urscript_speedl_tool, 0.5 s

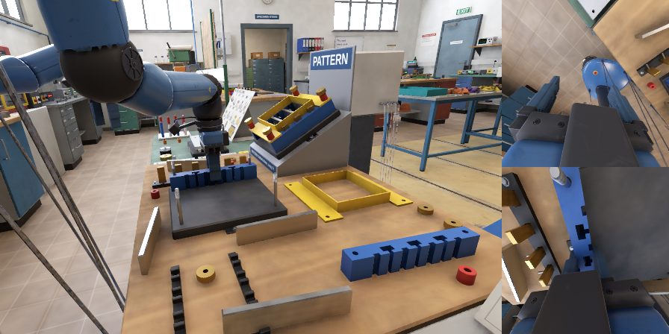R -112 262 690, 1 100 0, 30 0 -95, 28. L -464 138 856, 0 100 0, 80 0 -61, 94. Base. Camera 313, -1 34 94, 100 4 0

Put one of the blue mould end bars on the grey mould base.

speedl(in_tool([0.000, -0.002, 0.012, 0.00, 0.00, 0.00]), a=5) # right
rq_move(136) # right
speedl(in_tool([0.000, 0.000, 0.000, 0.00, 0.00, 0.00]), a=5) # left
rq_move(0) # left
set_base([0.000, 0.000, 0.000])
